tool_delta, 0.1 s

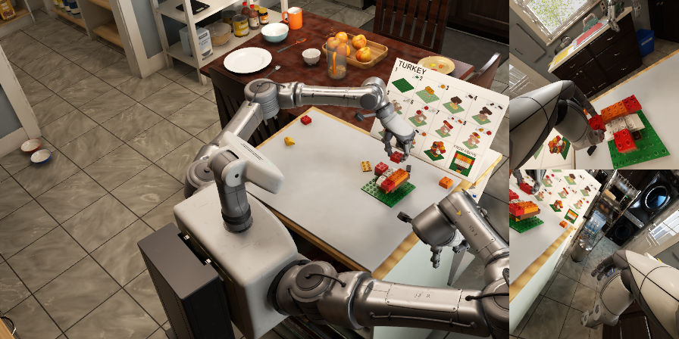R 374 1135 866, 0 100 0, 80 0 60, 74, tips 11 6 134, 25 96 135, 7 96 135, -11 43 71. L 330 1153 1279, -1 100 -1, -77 0 64, 16, tips 15 -27 134, 17 -68 135, 7 -48 68, -11 -47 60. Base. Camera 1291, -8 67 74, 99 11 0

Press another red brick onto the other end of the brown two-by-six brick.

R499500500500500500501t500500500i500500500m500499500r500500500 L492468508500499512485t502479494i503520493m500500500r500500500
